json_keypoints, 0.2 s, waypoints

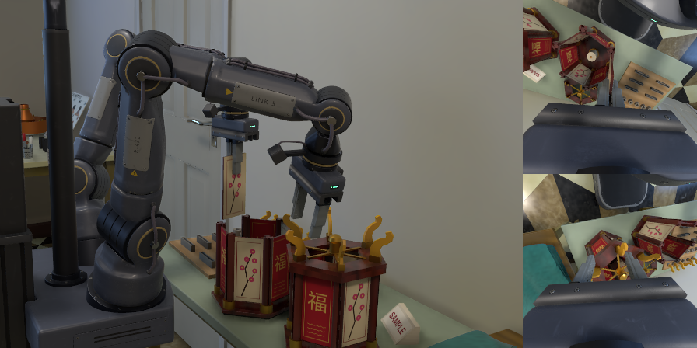R 321 -408 292, 1 30 -96, 1 96 30, 56. L 359 -34 314, 1 0 -100, -33 94 0, 3. Base. Camera -312 -1381 642, 47 85 -22, 88 -48 2
{"right": {"points": [320.5, -443.1, 406.9, 321.0, -444.0, 281.0, 321.8, -371.2, 303.5]}, "left": {"points": [358.2, -34.3, 433.7, 355.1, -23.0, 313.7, 362.7, -44.9, 313.7]}, "base": [0.0, 0.0, 0.000]}

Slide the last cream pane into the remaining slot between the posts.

{"right": {"points": [320.7, -443.1, 406.8, 321.2, -444.0, 280.9, 322.0, -371.3, 303.4]}, "left": {"points": [358.3, -33.8, 427.1, 356.0, -24.0, 307.1, 362.6, -43.1, 307.1]}, "base": [0.0, -0.1, 0.000]}
